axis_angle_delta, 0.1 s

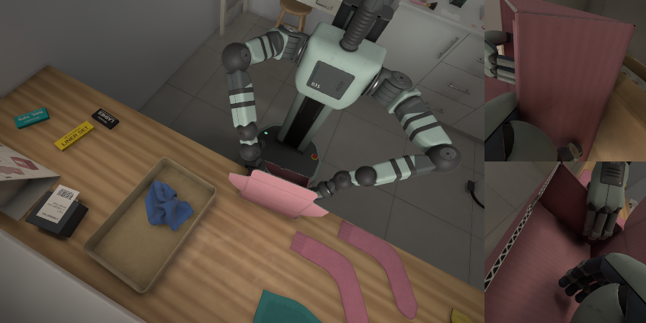R 514 -42 768, -1 -2 -100, 24 97 -2, 50, tips 13 8 104, 17 70 105, 4 70 105, -11 71 102. L 535 123 766, 56 13 -82, -18 98 3, 3, tips 12 -34 101, 15 -49 103, 4 -51 104, -11 -52 101. Base. Camera 915 -48 1664, -44 -11 -89, -45 88 11

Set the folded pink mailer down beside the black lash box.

right position: 0.2 -0.9 4.7; rotation: -0.16 0.02 0.99 3.6; gripper: 4.3; thumb: 0.0 0.3 0.0; index: 0.0 -0.4 0.0; middle: 0.0 -0.3 0.0; ring: 0.0 -0.4 0.0
left position: 0.1 0.0 -0.7; rotation: 0.85 0.47 0.24 0.4; gripper: 0.0; thumb: 0.7 -3.1 -1.9; index: 0.2 1.9 -0.9; middle: 0.0 1.1 -0.4; ring: 0.0 0.4 -0.1
base: 0.0 0.0 0.0
